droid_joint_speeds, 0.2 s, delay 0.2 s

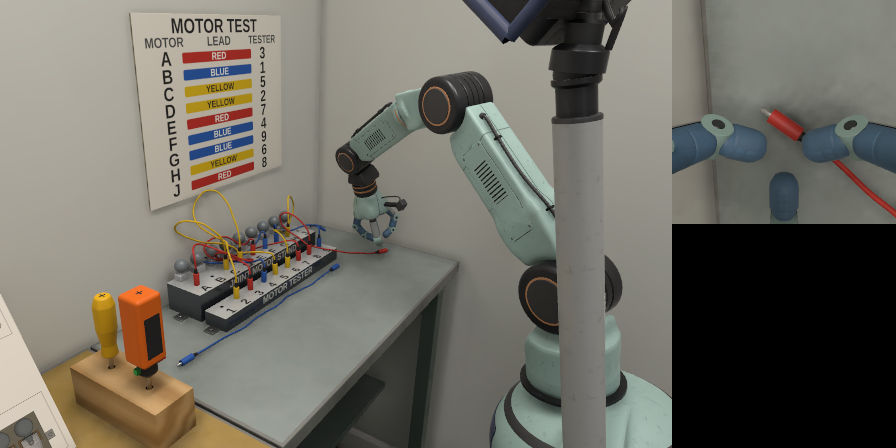R joints 24 29 85 -18 58 -74, 452 -294 38, -17 -29 -94, 46 82 -34, 24, tips 0 -20 133, 17 10 132, -17 10 133. Torso joints 136. Base. Camera -106 853 587, 48 -79 -37, -85 -53 3

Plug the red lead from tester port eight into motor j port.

[0.01, 0.09, 0.04, -0.03, -0.12, 0.04, 0.83, 0.000, 0.000, 0.000, 0.000, 0.000, 0.000, 0.000, 0.000, 0.000, 0.000, 0.000, 0.000, 0.00]
